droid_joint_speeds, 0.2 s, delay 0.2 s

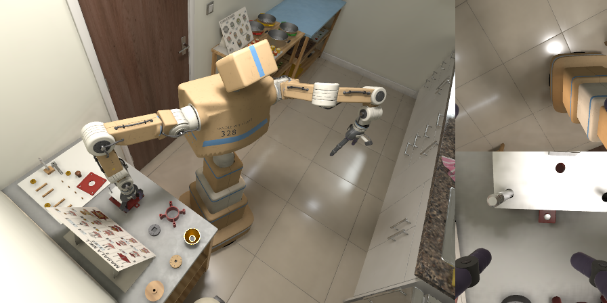R joints -8 109 -77 119 -4 -10 -20, 45 -549 95, 0 0 -100, -42 91 0, 71, tips 0 -44 146, 0 44 147. L joints 126 -12 105 91 84 34 -76, 380 412 405, 0 0 -100, 0 -100 0, 126, tips 0 75 146, 0 -74 147. Torso joints 642. Base. Camera 700 -528 1305, -48 37 -79, 50 86 10

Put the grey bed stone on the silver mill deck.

[-0.01, -0.01, -0.10, -0.05, 0.14, 0.06, -0.06, 0.44, 0.000, 0.000, 0.000, 0.000, 0.000, 0.000, 0.02, -0.06, -0.04, 0.11, 0.01, -0.01, -0.05, 0.00, 0.000, 0.000, 0.000, 0.000, 0.000, 0.000, 0.000, 0.102, 0.051, 0.00]
